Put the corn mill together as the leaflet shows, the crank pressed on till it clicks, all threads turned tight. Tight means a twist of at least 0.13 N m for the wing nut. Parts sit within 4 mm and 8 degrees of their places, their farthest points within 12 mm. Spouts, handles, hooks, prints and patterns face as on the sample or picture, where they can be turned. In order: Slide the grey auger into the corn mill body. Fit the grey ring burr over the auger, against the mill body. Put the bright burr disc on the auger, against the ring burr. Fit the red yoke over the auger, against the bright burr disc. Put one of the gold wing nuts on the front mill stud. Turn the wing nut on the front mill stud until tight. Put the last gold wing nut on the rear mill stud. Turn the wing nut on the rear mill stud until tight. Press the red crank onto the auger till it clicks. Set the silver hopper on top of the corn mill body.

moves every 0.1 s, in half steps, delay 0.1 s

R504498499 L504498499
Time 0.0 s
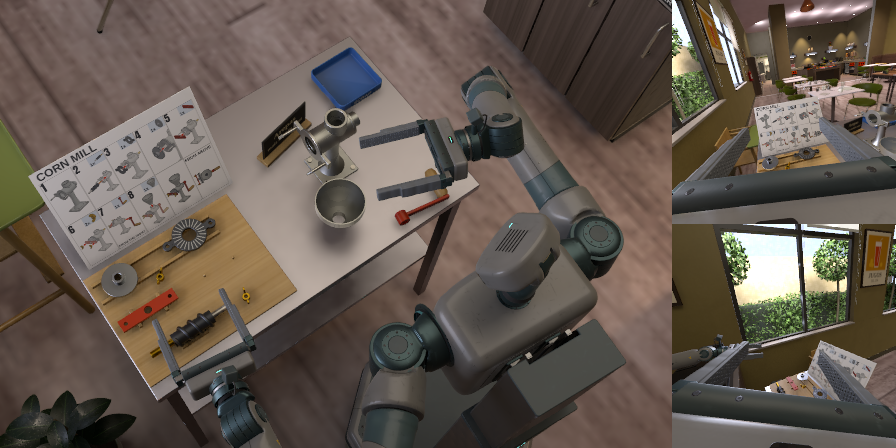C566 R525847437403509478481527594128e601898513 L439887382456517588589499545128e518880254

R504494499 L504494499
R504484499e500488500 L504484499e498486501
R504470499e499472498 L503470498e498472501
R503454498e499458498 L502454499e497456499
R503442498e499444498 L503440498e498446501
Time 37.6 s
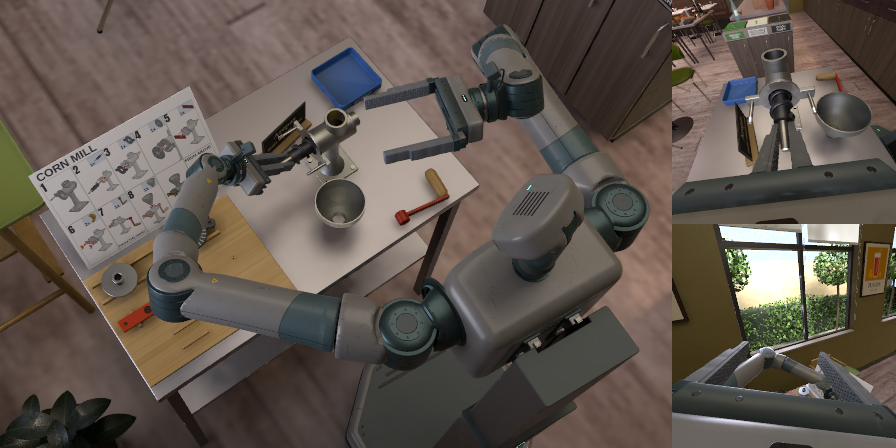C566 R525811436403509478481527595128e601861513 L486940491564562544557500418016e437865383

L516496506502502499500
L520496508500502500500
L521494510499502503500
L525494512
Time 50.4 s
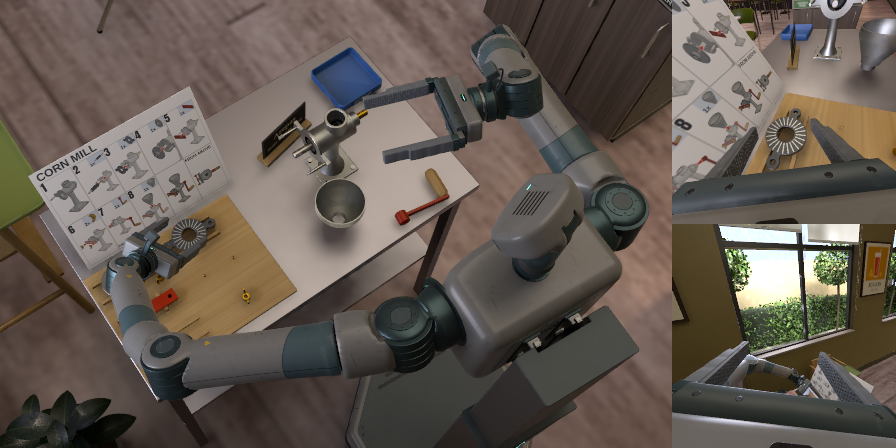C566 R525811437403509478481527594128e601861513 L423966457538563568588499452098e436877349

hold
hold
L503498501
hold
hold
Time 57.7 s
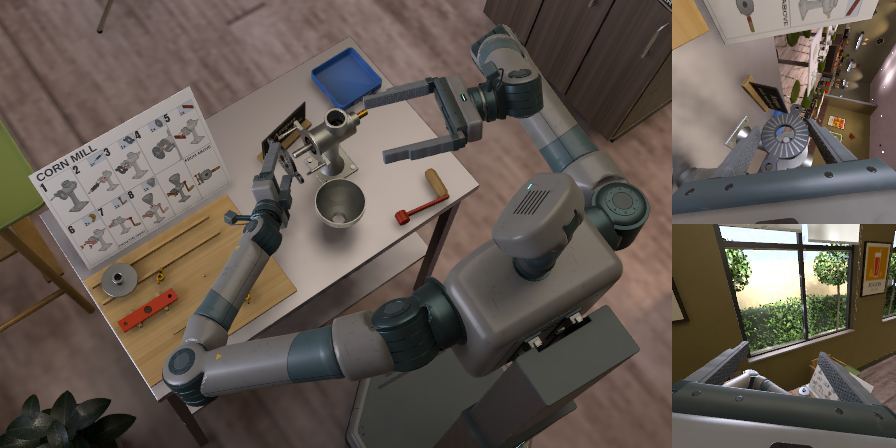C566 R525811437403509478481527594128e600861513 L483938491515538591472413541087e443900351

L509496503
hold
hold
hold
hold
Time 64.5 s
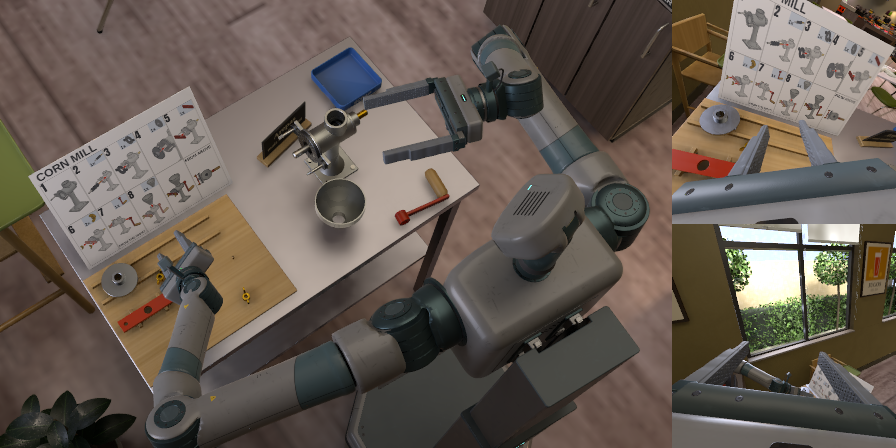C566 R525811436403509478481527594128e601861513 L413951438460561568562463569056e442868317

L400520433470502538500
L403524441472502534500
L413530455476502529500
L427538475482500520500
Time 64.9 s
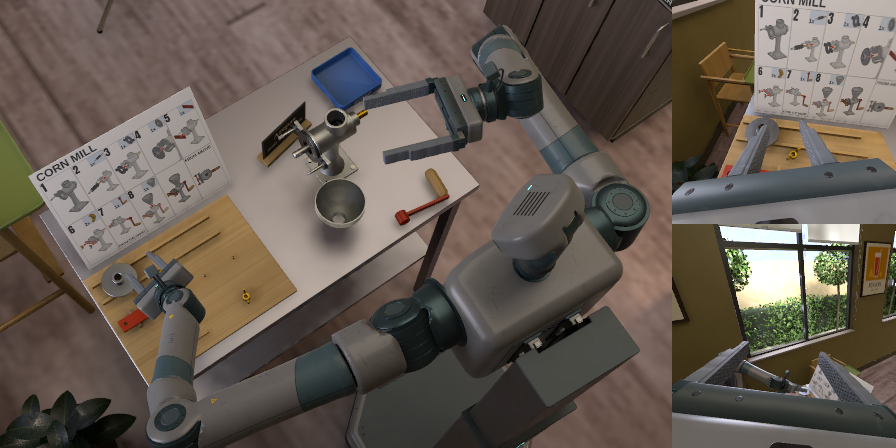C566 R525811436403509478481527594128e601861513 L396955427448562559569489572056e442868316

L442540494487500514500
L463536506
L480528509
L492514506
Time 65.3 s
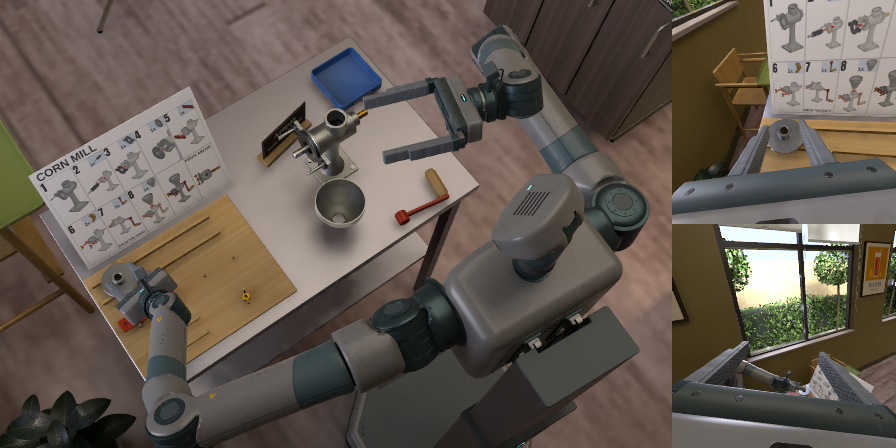C566 R525811437403509478481527594128e601861513 L386962426444562555569499572056e441873321

hold
L500498500
L503498501
hold
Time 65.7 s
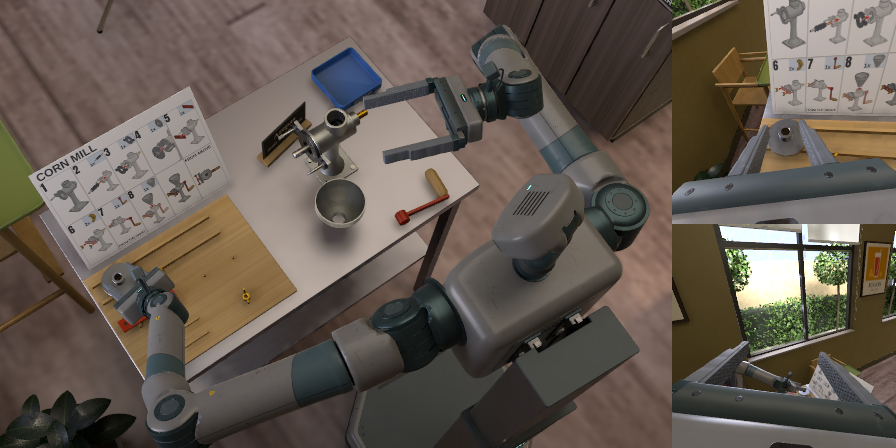C566 R525811436403509478481527594128e601861513 L385963426444562554569499572056e441874321

hold
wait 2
L501504502
L498512504
L494526509
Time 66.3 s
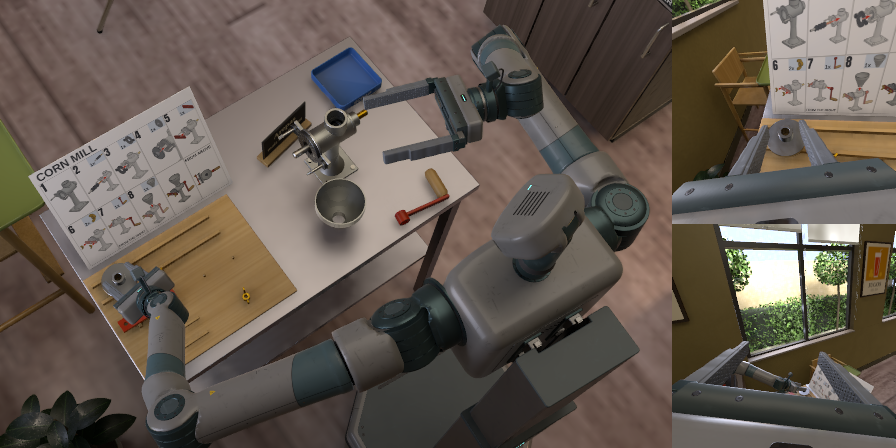C566 R525811436403509478481527594128e601861513 L385964427444562554569499572056e441874322

L489534512
L487538514
L489534512
L494526509
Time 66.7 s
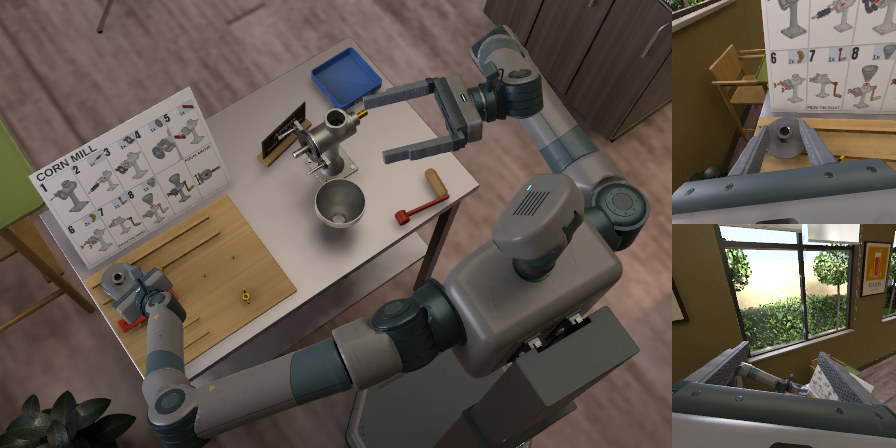C566 R525811436403509478481527594128e601861513 L382971429444562554569499572056e441879326

L496516505
hold
L503514498501500497460
L503514498499500496460
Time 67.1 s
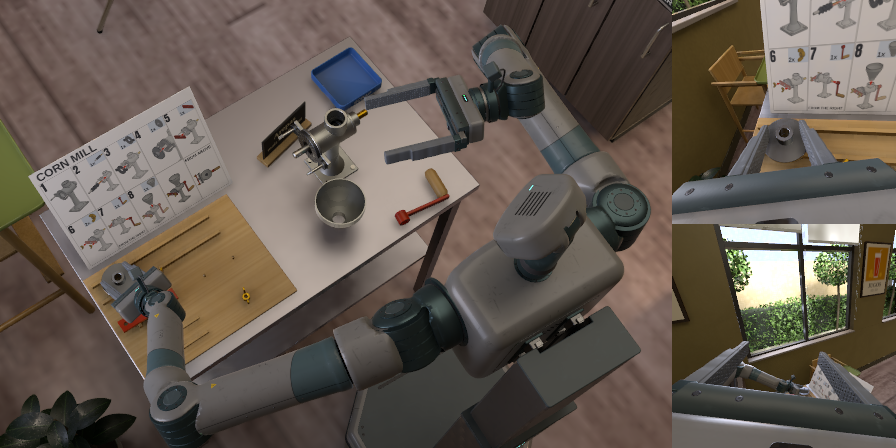C566 R526811436403509478481527594128e601861513 L381971430443561555569500572053e441881327

L503514498499500496462
hold
L505512497
L505510497
L505504497
L505488497
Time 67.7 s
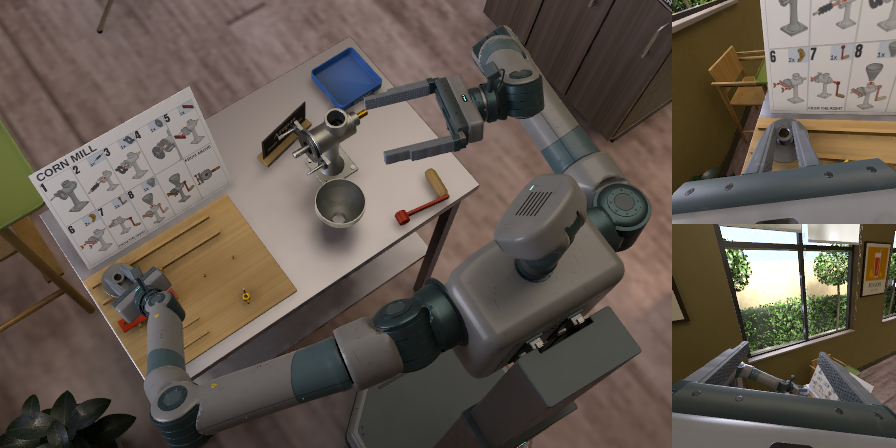C566 R525811436403509478481527594128e600862513 L381971430443561555569500572029e441881327

L505470497
L505448497
L503430501
L506434498
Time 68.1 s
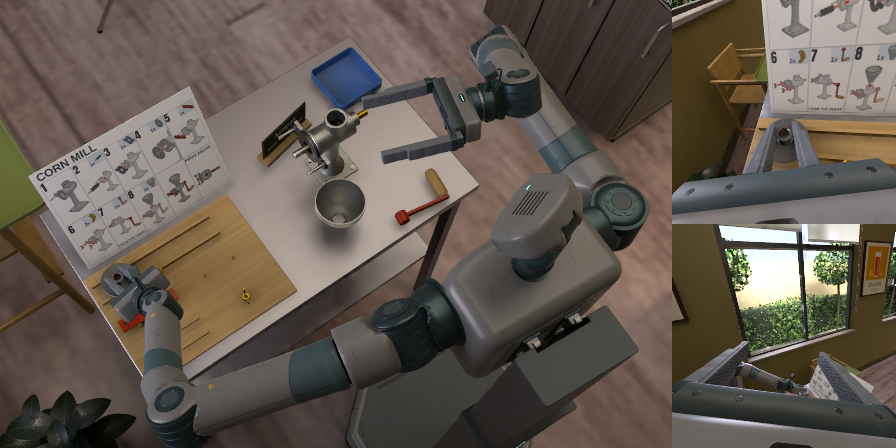C566 R524811437403509478481527594128e601861513 L381969430444563554569499572029e440878326

L504448499
L504468499
hold
hold
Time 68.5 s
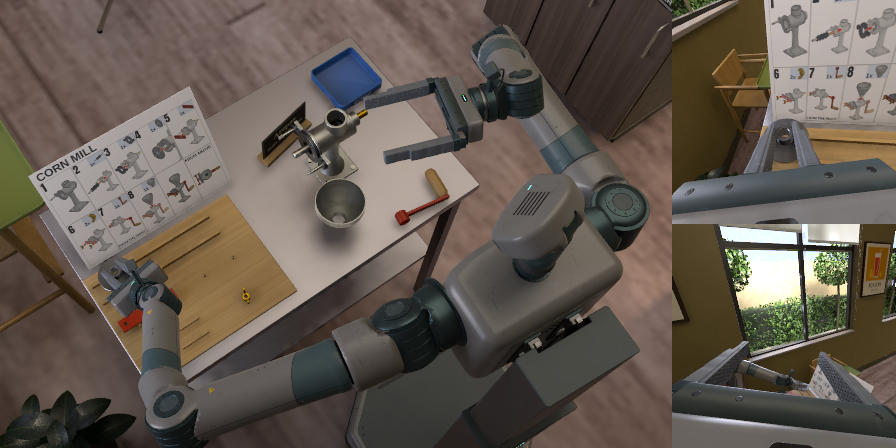C566 R525811436403509478481527594128e601861513 L382960430444563554569499572029e440873323

hold
hold
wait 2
L513494494503500498500
L524492489507500493500
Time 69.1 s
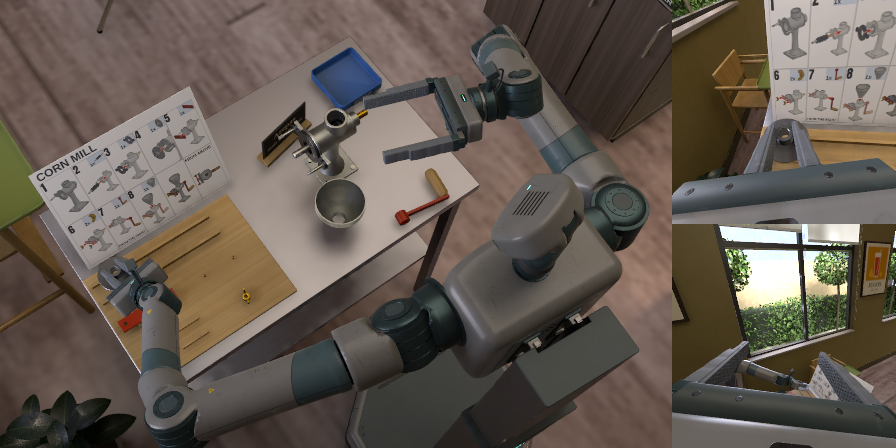C566 R525811436403509478481527594128e601861513 L382959430444563555569499572029e440873323

L545488481513502486500
L565482474518502477500
L585478475523502470500
L596478480525502466500
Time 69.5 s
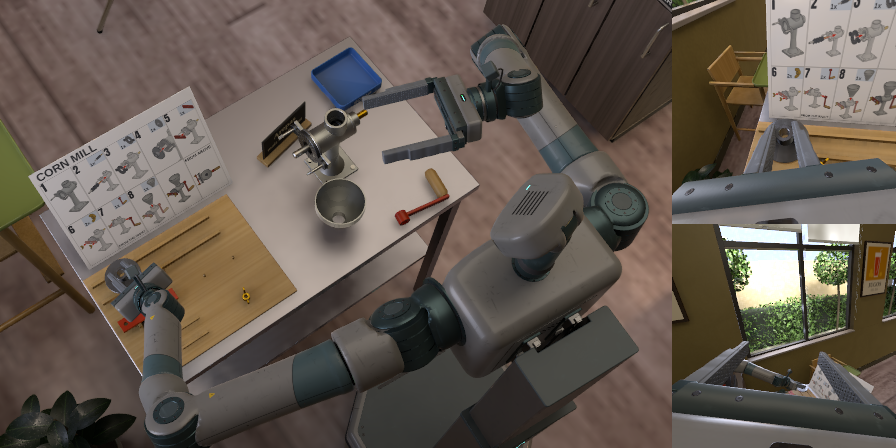C566 R525811437403509478481527594128e601861513 L387959428449563559569489572029e442870319

L602478493528502463500
L604478503528502463500
L605476515530502462500
L605476525529502461500
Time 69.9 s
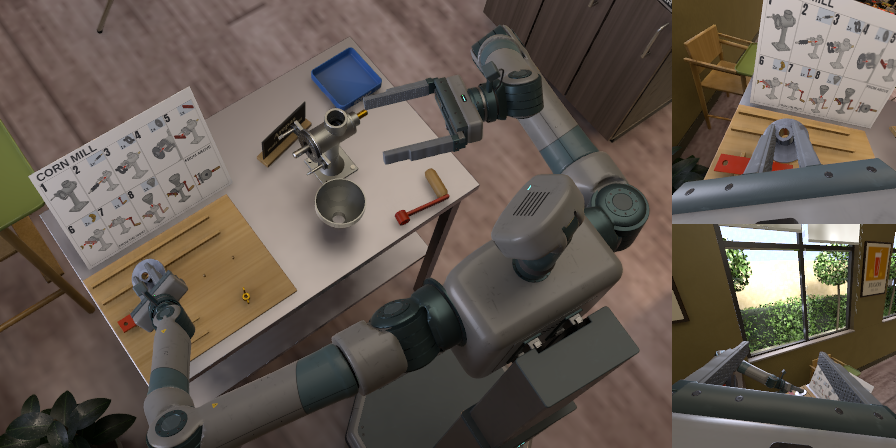C566 R525811436403509478481527594128e601861513 L403955426462562569565464567029e444863312

L605474536529502461500
L604474545529502461500
L604474552530502462500
L605474556530502462500
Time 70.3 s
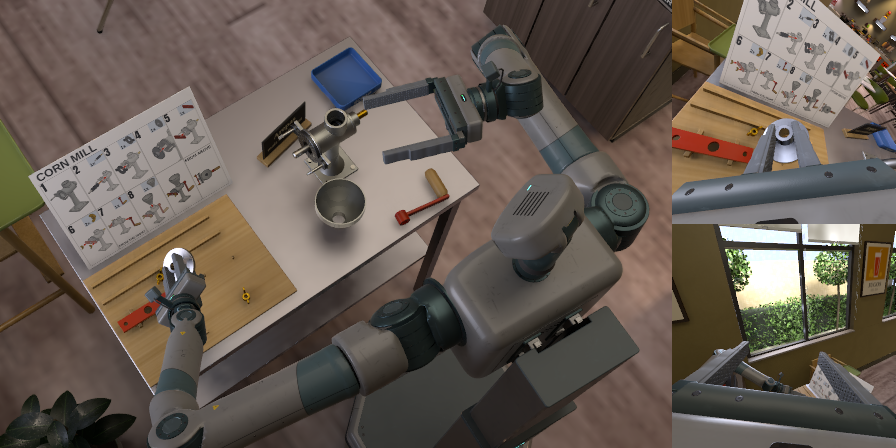C566 R525811436403509478481527594128e601861513 L422951432478555580553438557029e444863311

L604472562530502462500
L603470568529502461500
L602470573529502461500
L602468580530502462500e489556544
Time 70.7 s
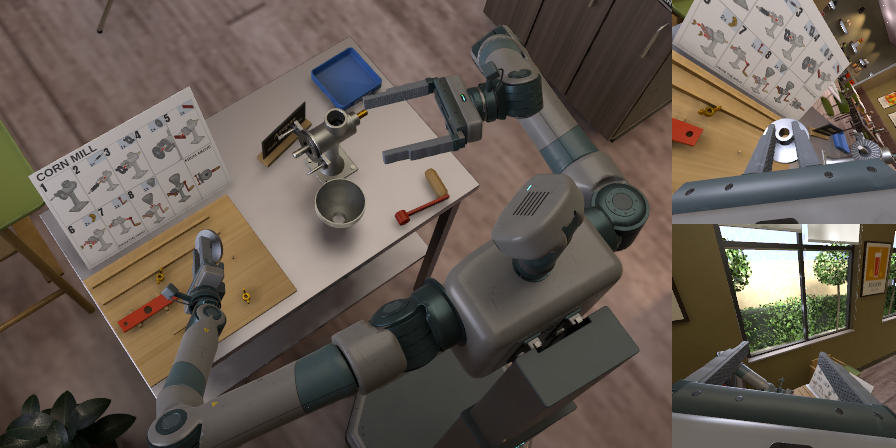C566 R525811436403509478481527594128e601861513 L439948443490545589537419545029e443869315

L600468589530500462500
L599468597528502463500
L595470602527502465500
L591470607526502467500
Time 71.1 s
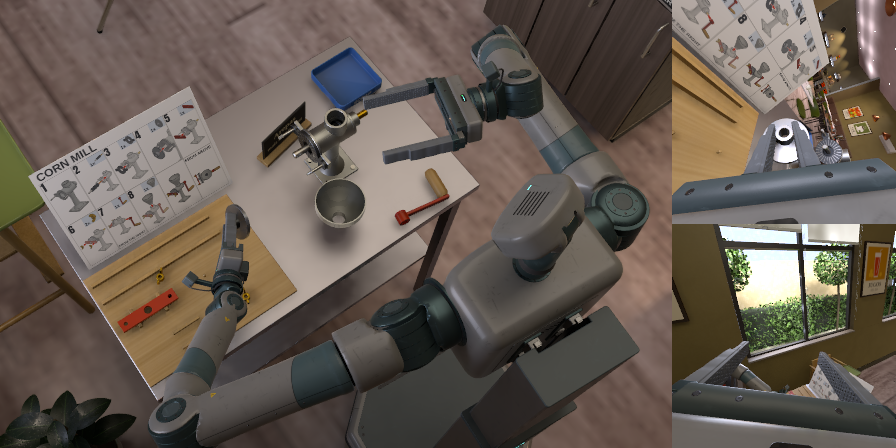C566 R525811436403509478481527594128e601861513 L456943458499530595519406530029e441881324

L585472609524502469500e503592585
L580472612523502470500e507590590
L574476604519500475500e510582592
L569480593515500480500e513572586
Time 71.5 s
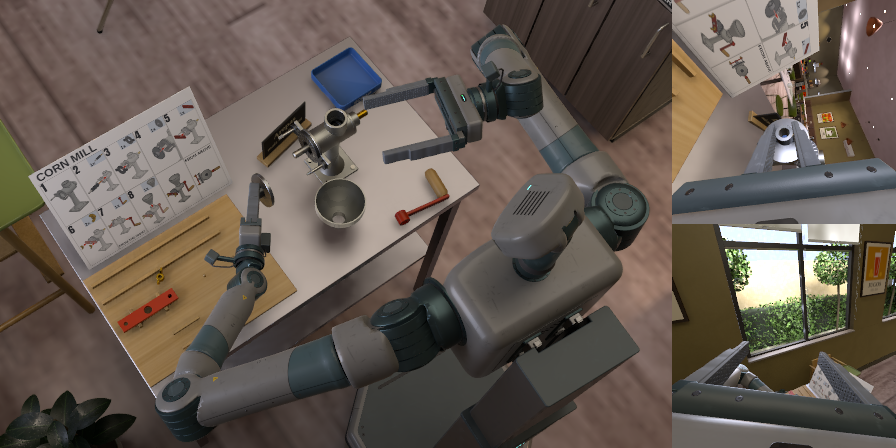C566 R525811436403509478481527594128e601861513 L469939477504517599501401517029e442896339

L563486570511500488500e512554574
L555490552507500493500
L542494532
L530494518
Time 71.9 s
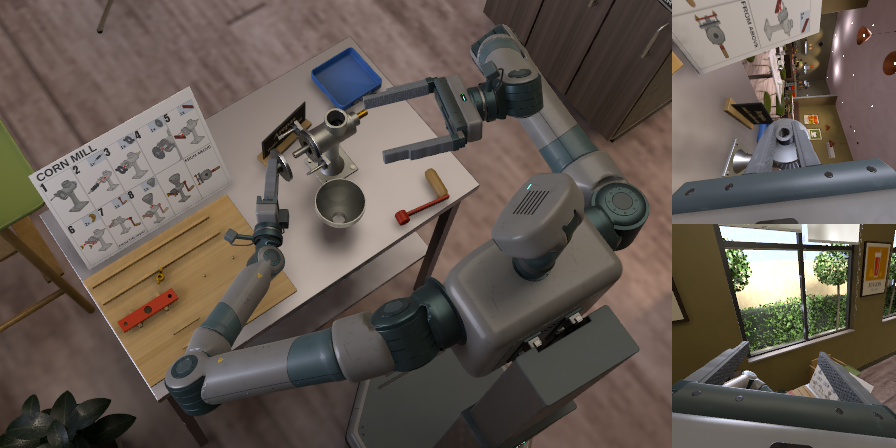C566 R525811437403509478481527594128e600861513 L479938489505511599493401511029e444903349

L516496509
L509496503
hold
hold
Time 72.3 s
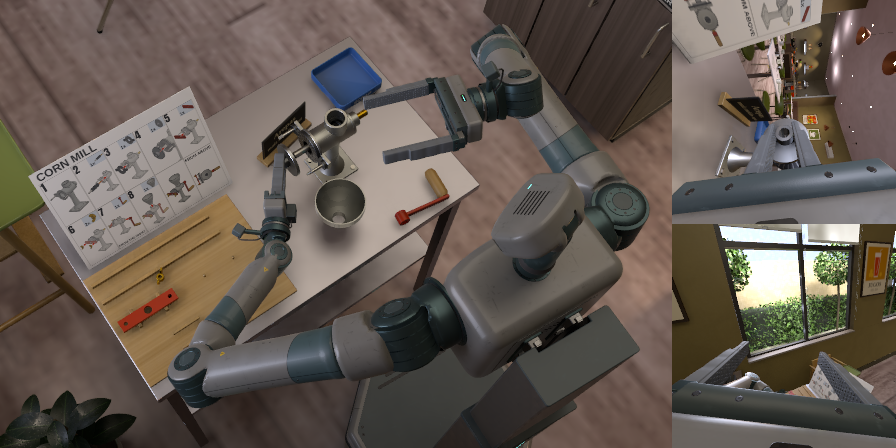C566 R525811436403509478481527594128e600861513 L481938491505510599493401511029e444904351

hold
hold
L503496498502500499500
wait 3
L504494499
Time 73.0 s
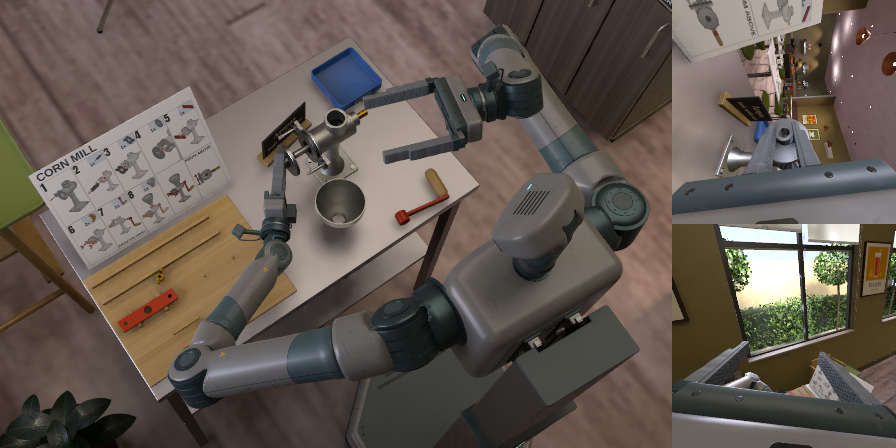C566 R525811436403509478481527594128e600861513 L481938491505510599493401511029e444904351

L507494503
L510494508502498499500
L511494509500496500500
L514494510500496500500
L515494507
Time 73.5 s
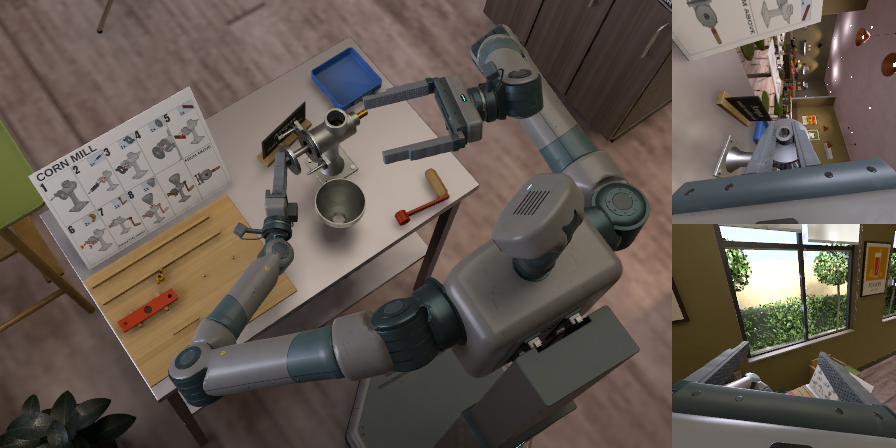C566 R525811436403509478481527594128e600861513 L482938492504510599492401510029e444905352

L517494507
L516494506
L515494507
L515496507
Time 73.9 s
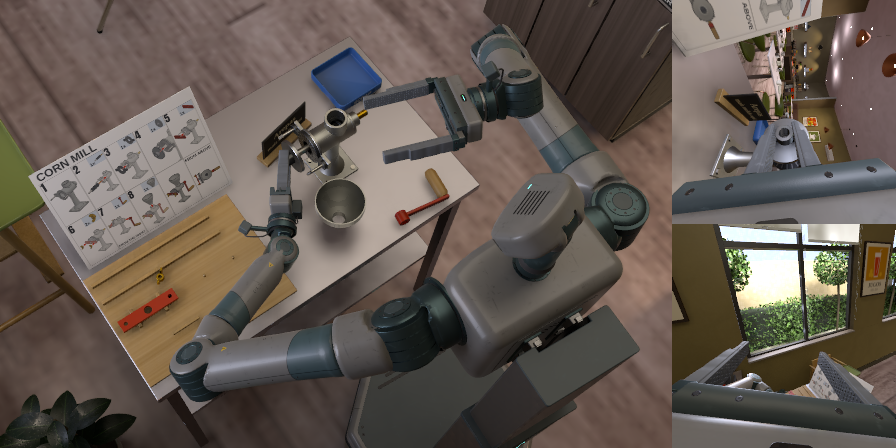C566 R525811436403509478481527594128e600861513 L484937494503510599492401511029e445905354

L516496509
L517496507
L517496507
L516496506
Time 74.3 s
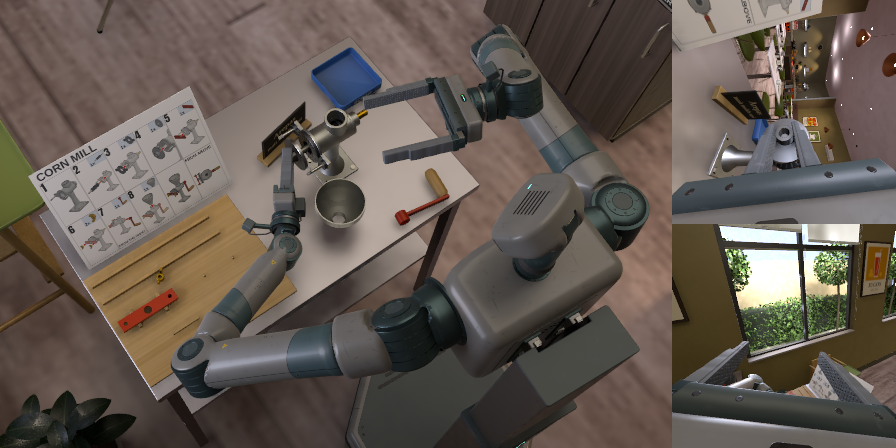C566 R525811436403509478481527594128e600861513 L486937495503510599493401511029e445906357

L515496507
L515494507
L515494507
L516494509
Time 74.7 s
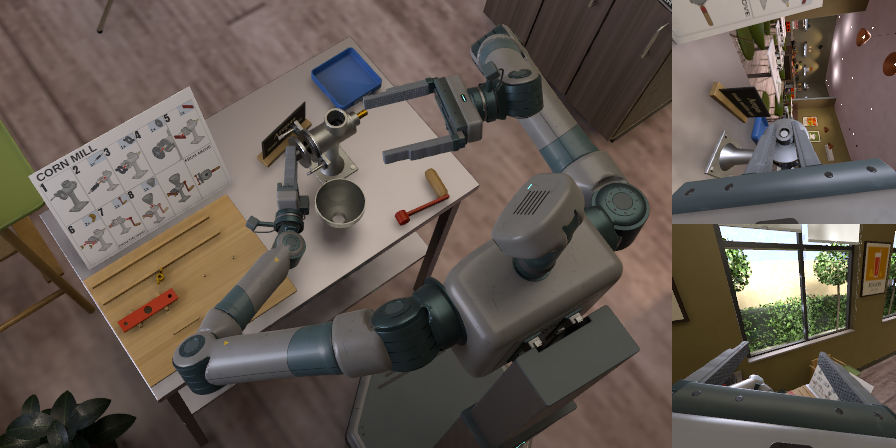C566 R525811436403509478481527594128e600861513 L488937496503510599493401511029e446907358

L516496509
L517496507
L516496506
L516496506
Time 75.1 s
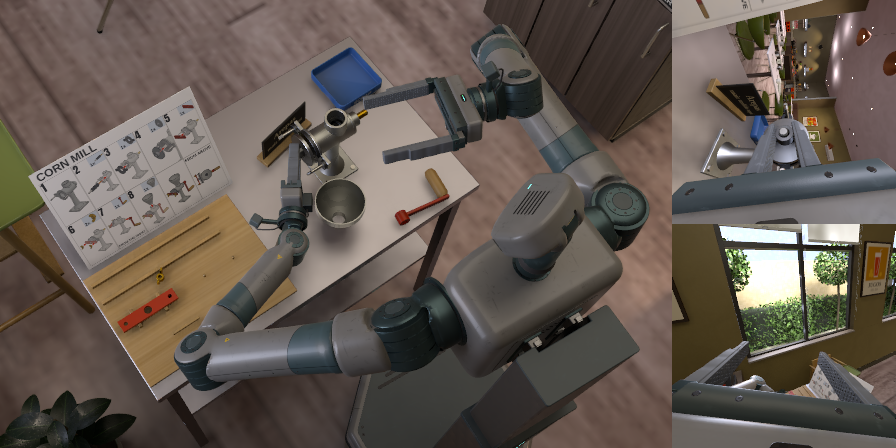C566 R525811436403509478481527594128e600861513 L491937498503510599492401511029e446908361

L515494507
L515494507
hold
hold
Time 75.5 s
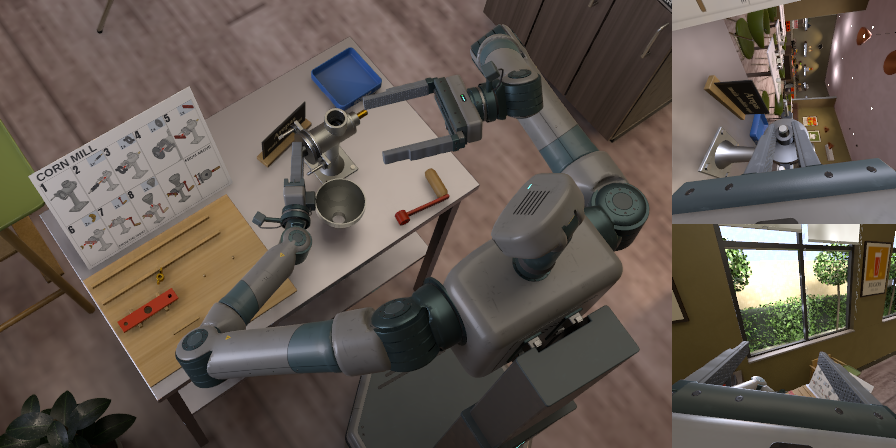C566 R525811436403509478481527594128e600861513 L492937499503510599493401511029e447909362

hold
L504496499
hold
hold
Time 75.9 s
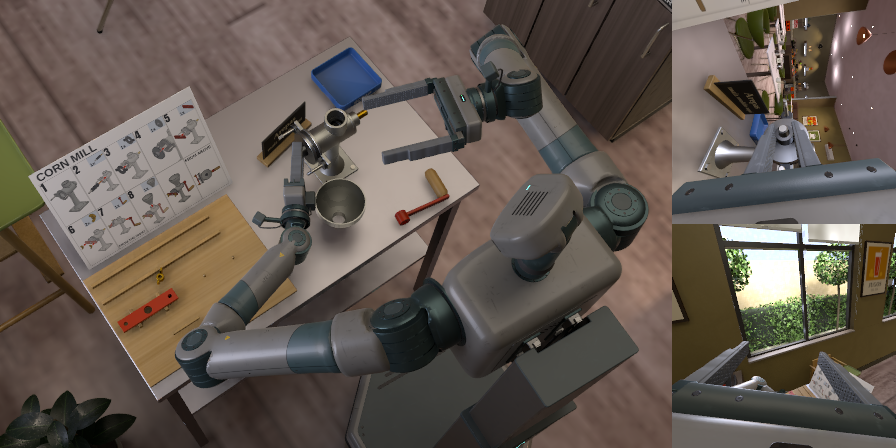C566 R525811436403509478481527594128e600861513 L492937499503510599493401511029e447909362

L506496501
L506496501500500500520
hold
hold
